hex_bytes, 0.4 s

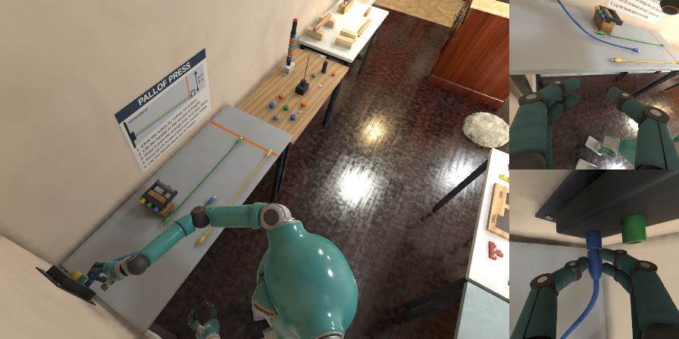R -571 1206 323, -83 56 -3, -53 -77 35, 13, tips 0 -14 144, 12 15 146, -12 17 146. L -156 1242 216, -39 52 76, 75 -30 59, 40, tips 0 29 145, 12 -28 146, -12 -28 146. Base. Camera 1405, 4 81 58, 100 -4 0

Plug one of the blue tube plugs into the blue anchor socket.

870800838800800800FFF8008557C18007A67CE8007B07CA800800800800800800AF48008008008008008008008008007FE8017FD
